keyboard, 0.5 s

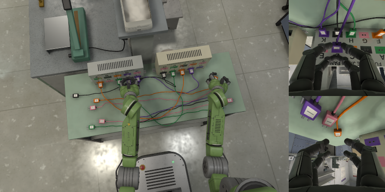R 419 1100 388, 31 68 66, -90 0 43, 37, tips 18 -26 146, 18 27 146, -18 26 146, -18 -26 147. L -82 1040 351, -11 69 72, -99 0 -16, 18, tips 19 16 147, 18 -18 147, -18 -6 146, -18 4 146. Base. Camera 2014, 0 97 25, 100 0 0

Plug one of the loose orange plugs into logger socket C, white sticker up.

R> d2 f3 w5 q6 L> x15
